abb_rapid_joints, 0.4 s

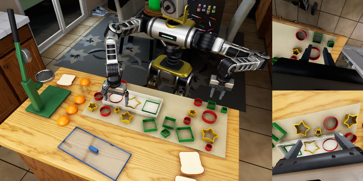R joints 104 5 -117 51 -63 80 -154, 571 -60 1047, 0 0 -100, 25 -97 0, 110. L joints 128 106 -115 135 -89 105 -136, 252 386 1051, -1 -1 -100, -22 98 0, 38. Torso joints 480. Base. Camera 1139 438 1843, -60 -39 -69, -54 84 -1
T_ROB_R: MoveAbsJ [103.9,5.1,-116.6,51.0,-63.0,79.9,-154.4], vmax, fine, tool0;
T_ROB_R: g_MoveTo 110.0;
T_ROB_L: MoveAbsJ [127.7,106.2,-115.5,134.6,-88.8,104.8,-136.5], vmax, fine, tool0;
T_ROB_L: g_MoveTo 37.9;
Set_torso [479.7];
Set_base [0.0,0.0,0.0];

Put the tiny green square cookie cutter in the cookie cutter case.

T_ROB_R: MoveAbsJ [104.0,5.1,-116.6,51.0,-63.0,80.0,-154.4], vmax, fine, tool0;
T_ROB_L: MoveAbsJ [115.8,113.7,-111.8,128.0,-96.8,97.8,-149.7], vmax, fine, tool0;
Set_torso [478.6];
Set_base [-0.1,0.0,0.0];
